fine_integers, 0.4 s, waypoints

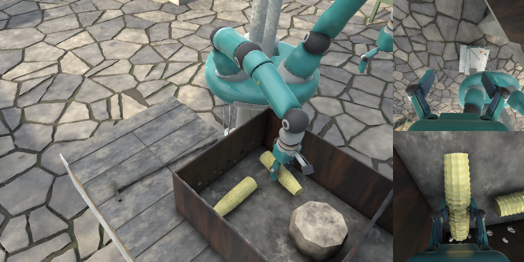R 624 14 50, 0 0 -100, 55 -84 0, 41. L 420 290 321, 0 0 -100, 0 -100 0, 96. Camera 1269 -205 864, -71 -6 -70, -8 100 -1
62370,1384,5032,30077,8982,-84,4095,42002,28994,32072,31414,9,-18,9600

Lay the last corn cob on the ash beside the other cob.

62486,1411,2440,30085,8975,-10,3888,41950,28984,32092,31415,9,-7,9600
